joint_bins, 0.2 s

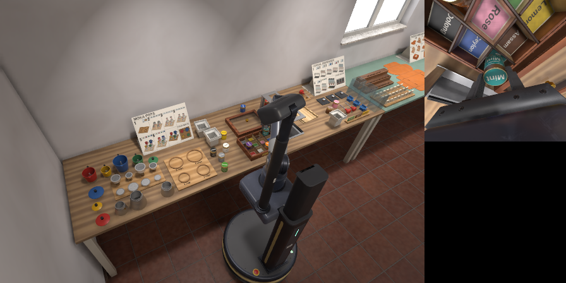R joints 34 67 65 0 37 0, 557 -336 90, 17 -11 -98, 55 83 0, 49. Torso joints 589. Base. Camera -594 764 1510, 62 -33 -72, -46 -89 1

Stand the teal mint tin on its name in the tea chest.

128 134 126 128 124 128 91 128 128 128 128
